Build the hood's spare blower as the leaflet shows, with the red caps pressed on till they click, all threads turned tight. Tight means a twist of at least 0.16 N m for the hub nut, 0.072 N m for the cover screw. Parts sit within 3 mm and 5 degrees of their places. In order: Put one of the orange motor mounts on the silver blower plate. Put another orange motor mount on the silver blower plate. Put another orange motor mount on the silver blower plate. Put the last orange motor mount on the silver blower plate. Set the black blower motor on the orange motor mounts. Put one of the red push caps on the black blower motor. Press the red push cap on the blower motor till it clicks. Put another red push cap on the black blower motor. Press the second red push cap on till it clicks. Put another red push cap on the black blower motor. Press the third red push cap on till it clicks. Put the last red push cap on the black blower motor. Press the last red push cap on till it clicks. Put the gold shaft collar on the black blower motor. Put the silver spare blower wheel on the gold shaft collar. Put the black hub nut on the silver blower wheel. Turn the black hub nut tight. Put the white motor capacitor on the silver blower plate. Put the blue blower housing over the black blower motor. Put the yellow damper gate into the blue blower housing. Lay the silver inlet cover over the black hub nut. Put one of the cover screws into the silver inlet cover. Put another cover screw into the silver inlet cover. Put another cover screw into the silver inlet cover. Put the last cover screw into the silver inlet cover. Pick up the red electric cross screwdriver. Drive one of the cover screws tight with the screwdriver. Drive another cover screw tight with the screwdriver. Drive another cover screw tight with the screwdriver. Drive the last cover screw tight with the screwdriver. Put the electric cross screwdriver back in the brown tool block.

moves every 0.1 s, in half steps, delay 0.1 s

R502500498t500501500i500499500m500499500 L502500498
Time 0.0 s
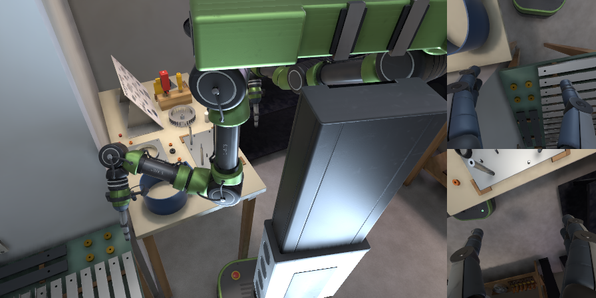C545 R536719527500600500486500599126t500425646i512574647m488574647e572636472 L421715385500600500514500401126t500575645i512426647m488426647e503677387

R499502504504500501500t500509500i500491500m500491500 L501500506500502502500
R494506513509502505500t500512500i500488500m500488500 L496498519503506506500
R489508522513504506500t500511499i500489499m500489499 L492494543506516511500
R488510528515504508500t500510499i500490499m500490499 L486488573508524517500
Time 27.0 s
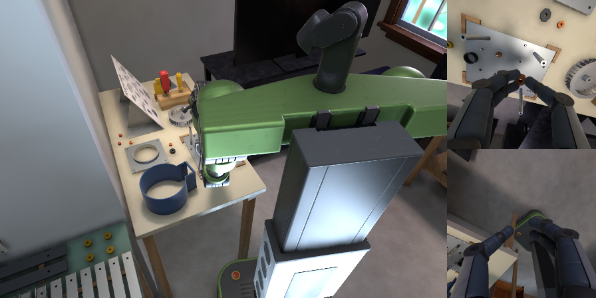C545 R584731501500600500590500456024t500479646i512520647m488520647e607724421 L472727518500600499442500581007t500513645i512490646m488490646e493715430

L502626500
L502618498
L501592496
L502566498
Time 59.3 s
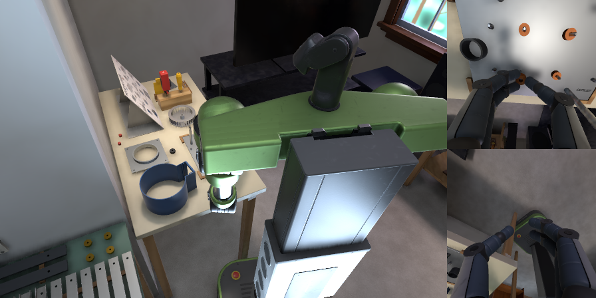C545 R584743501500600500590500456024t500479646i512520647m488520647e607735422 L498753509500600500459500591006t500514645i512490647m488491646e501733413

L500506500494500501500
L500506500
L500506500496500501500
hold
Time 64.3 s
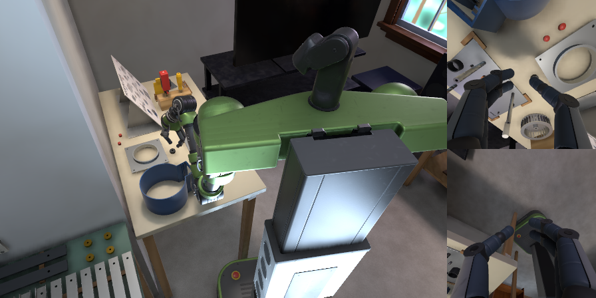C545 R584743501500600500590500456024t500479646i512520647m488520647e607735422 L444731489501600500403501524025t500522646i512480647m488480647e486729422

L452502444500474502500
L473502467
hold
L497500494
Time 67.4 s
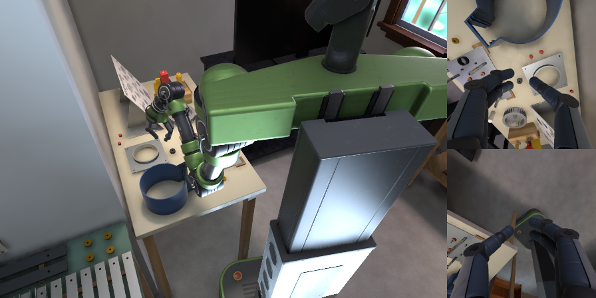C545 R583720503500600500591500459024t500479646i512520647m488520647e610713424 L436709476500600500400500505025t500522646i512480647m488480647e487708416

B502462542
B502457548
B503452553
B504447558
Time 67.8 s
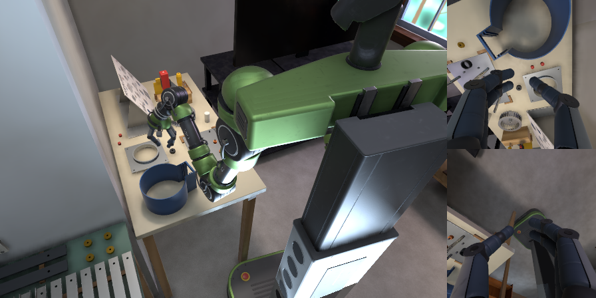C545 R584720509500600500595500470024t500479646i512520647m488520647e619713433 L440709465500600500400500494025t500522646i512480647m488480647e498708411

B504443564
B504439568
B505435572
B506431576
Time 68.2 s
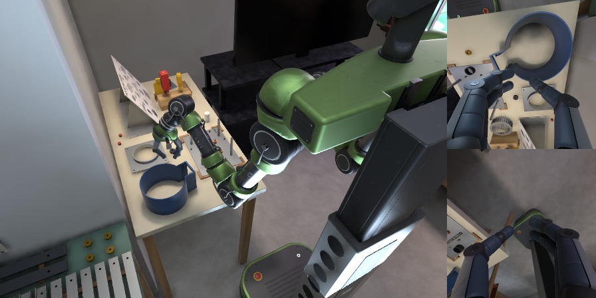C545 R582720517500600500599500487024t500479646i512520647m488520647e630713449 L449709448500600500403500476025t500522646i512480647m488480647e515708405

B506429579
B506427581
B507425583
B507423585
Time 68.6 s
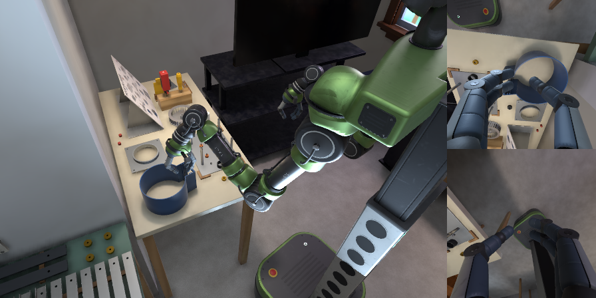C545 R578720526500600500600500510024t500479646i512520647m488520647e640712471 L464709430500600500411500455025t500522646i512480647m488480647e537708403

B507423586
B507423586
B507423586
B507423585
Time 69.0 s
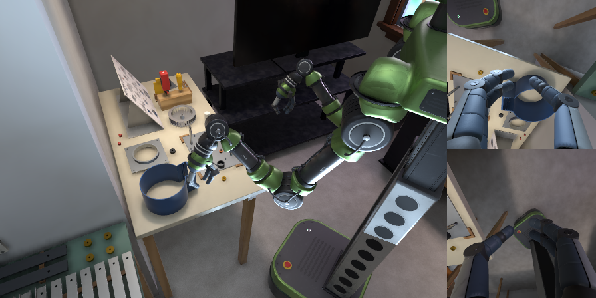C545 R572720536500600500594500534024t500479646i512520647m488520647e645712497 L484709415500600500424500435025t500522646i512480647m488480647e562708406

B507425584
B507427582
B506429579
B505431576
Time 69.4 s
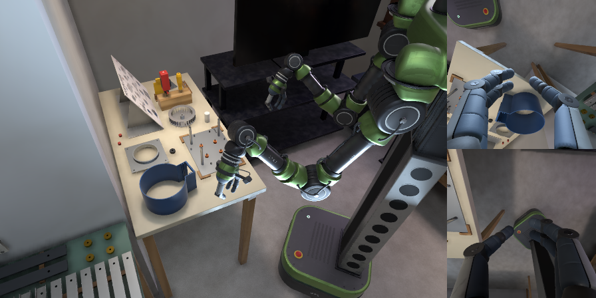C545 R563720543500600500583500555024t500479646i512520647m488520647e643712523 L507709405500600500442500418025t500522646i512480647m488480647e584708415

B505435572
B505439568
B504443563
B504447559
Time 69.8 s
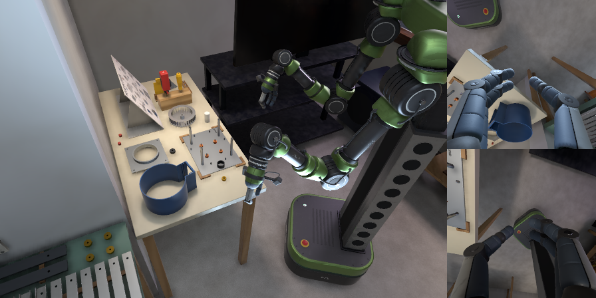C545 R554720548500600500570500572024t500479646i512520647m488520647e637712545 L528709401500600500461500408025t500522646i512480647m488480647e602708427

B503452554
B503457548
B502462542
B501468535
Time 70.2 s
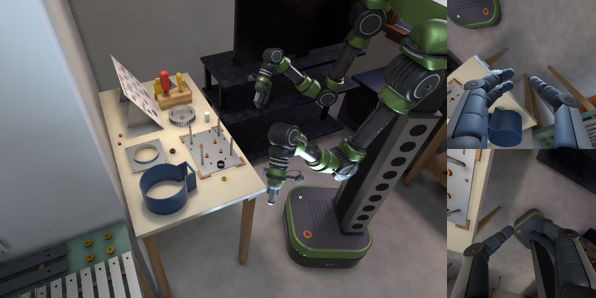C545 R546720550500600500558500582024t500479646i512520647m488520647e629712560 L544709400500600500476500403025t500522646i512480647m488480647e613708438

B500474529
B500480522
B501486515
B501493508
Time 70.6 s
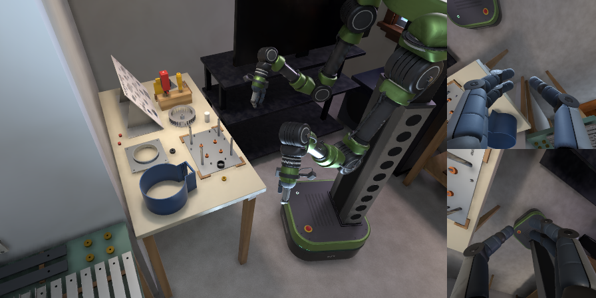C545 R543720551500600500550500586024t500479646i512520647m488520647e624713568 L553709402500600500484500401025t500522646i512480647m488480647e619708445

B502496503
B506494504
B513488507
B521482511
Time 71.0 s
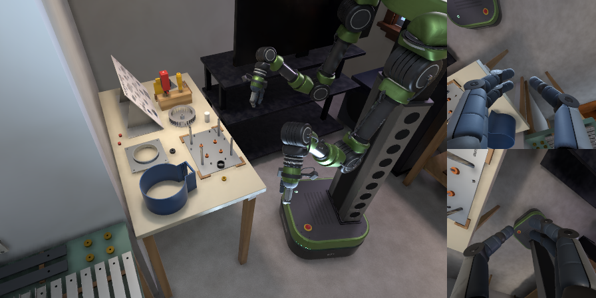C545 R541720551500600500549500587024t500479646i512520647m488520647e622713570 L554709402500600500486500401025t500522646i512480647m488480647e619708447

B528475514
B535470518
B541465522
B546461524
